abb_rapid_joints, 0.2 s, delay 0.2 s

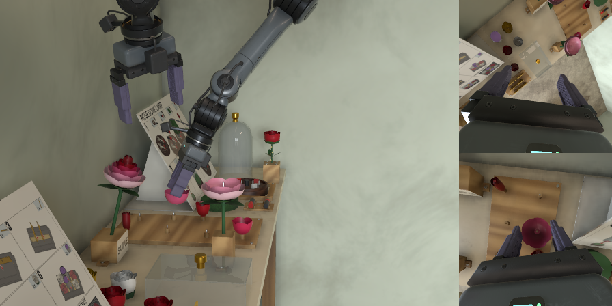R joints 25 61 -76 86 -13 -17 -108, 416 -382 97, 42 13 -90, 31 -95 0, 59. L joints 75 47 -88 127 -70 -9 -60, 352 106 382, 0 -32 -95, -72 -66 23, 94. Torso joints 684. Base. Camera 65 1270 565, 12 -97 -22, -99 -13 0
T_ROB_R: MoveAbsJ [24.7,61.3,-76.1,86.1,-13.0,-17.2,-107.6], vmax, fine, tool0;
T_ROB_R: g_MoveTo 58.5;
T_ROB_L: MoveAbsJ [75.2,47.4,-87.9,127.3,-70.3,-9.1,-60.0], vmax, fine, tool0;
T_ROB_L: g_MoveTo 94.0;
Set_torso [684.4];
Set_base [0.0,0.0,0.0];

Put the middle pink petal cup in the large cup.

T_ROB_R: MoveAbsJ [22.1,69.4,-75.9,108.1,-12.5,-30.5,-103.6], vmax, fine, tool0;
T_ROB_R: g_MoveTo 54.7;
Set_base [-0.1,0.0,0.0];
